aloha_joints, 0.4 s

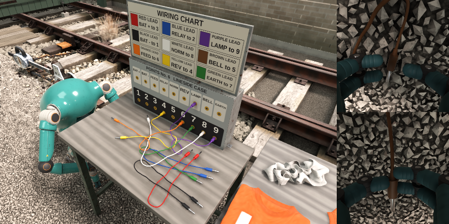R joints 63 51 -59 98 37 -69 78, 429 -193 98, 0 -1 -100, 97 -23 1, 5, tips 0 -12 127, 12 8 130, -12 11 131. L joints 82 24 -89 73 -142 61 -46, 390 19 30, 1 1 -100, -68 -73 -2, 25, tips 0 21 129, 12 -20 130, -12 -20 131. Torso joints 15. Base. Camera 1529 -747 1705, -47 64 -62, 80 60 1
[1.431, 0.424, -1.548, 1.282, -2.479, 1.061, -0.798, 0.20, 0.000, 0.021, 0.129, 0.012, -0.020, 0.130, -0.012, -0.020, 0.131, 1.108, 0.891, -1.025, 1.712, 0.651, -1.202, 1.353, 0.04, 0.000, -0.012, 0.127, 0.012, 0.008, 0.130, -0.012, 0.011, 0.131, 0.015, 0.000, 0.000, 0.000]

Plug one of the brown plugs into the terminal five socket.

[1.440, 0.372, -1.600, 1.147, -2.439, 0.966, -0.996, 0.20, 0.000, 0.021, 0.130, 0.012, -0.021, 0.130, -0.012, -0.021, 0.131, 1.107, 0.891, -1.025, 1.713, 0.651, -1.202, 1.353, 0.00, 0.000, 0.009, 0.111, 0.012, -0.011, 0.116, -0.012, -0.011, 0.116, 0.015, 0.000, 0.000, 0.000]
